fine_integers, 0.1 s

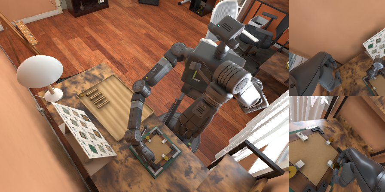R 561 -61 55, 0 1 -100, 5 100 1, 11, tips 18 27 106, 18 63 107, 6 44 73, -10 40 65, -21 39 59. L 581 35 621, 0 0 -100, -97 25 0, 6, tips 17 -32 106, 18 -62 108, 6 -43 74, -10 -41 66, -22 -39 59. Base. Camera 893 36 1145, -52 -27 -81, -56 82 8
56145,-6111,5469,834,31380,133,1100,1755,2746,10585,1791,6329,10695,638,4361,7341,-1013,4019,6520,-2149,3902,5909,58108,3518,62072,-19242,24808,34,574,1719,-3202,10606,1772,-6213,10841,649,-4338,7433,-968,-4055,6633,-2165,-3865,5928,0,0,0

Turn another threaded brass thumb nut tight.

56179,-6136,5420,876,31375,101,0,1755,3346,10385,1891,5829,10495,636,4359,7120,-1014,4019,6270,-2049,4002,5609,58092,3449,62085,-19237,24803,40,559,1676,-3204,10658,1738,-6178,10831,646,-4342,7447,-970,-4061,6620,-2147,-3858,5927,0,5,4
